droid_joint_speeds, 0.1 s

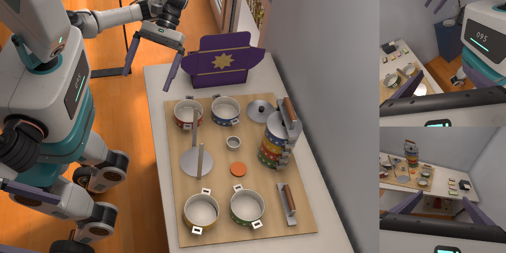R joints 118 133 -44 130 -56 95 -6, 212 -446 366, 83 6 -55, 17 -97 15, 128. L joints 72 42 -39 110 -53 89 -32, 336 56 306, -27 -76 -60, -95 32 3, 128. Torso joints 278. Base. Camera 529 -725 1176, -4 58 -81, 99 10 2

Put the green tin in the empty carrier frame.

[-0.12, -0.17, 0.02, -0.08, -0.16, -0.05, -0.03, 0.00, 0.00, 0.00, 0.00, 0.00, 0.00, 0.00, 0.00, 0.00, 0.000, 0.000, 0.000, 0.00]
